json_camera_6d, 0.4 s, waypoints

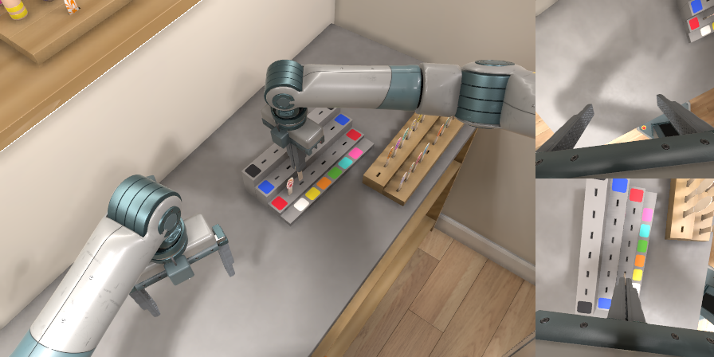R 69 -33 1045, 15 51 85, 71 54 -45, 1. L -128 184 786, 8 56 82, 88 -44 21, 128. Base. Camera 952, -8 -56 -82
{"right": {"position": [0.069, -0.033, 1.045], "rotation": [0.693, -0.664, 0.281, 0.706, 0.544, -0.454], "gripper": 0.001}, "left": {"position": [-0.128, 0.184, 0.786], "rotation": [-0.475, -0.702, 0.531, 0.876, -0.435, 0.208], "gripper": 0.128}, "base": [0.000, 0.000, 0.000]}

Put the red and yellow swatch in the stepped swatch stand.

{"right": {"position": [0.074, -0.020, 1.067], "rotation": [0.699, -0.635, 0.327, 0.707, 0.547, -0.449], "gripper": 0.000}, "left": {"position": [-0.128, 0.184, 0.786], "rotation": [-0.475, -0.702, 0.531, 0.876, -0.435, 0.208], "gripper": 0.128}, "base": [0.000, 0.000, 0.000]}
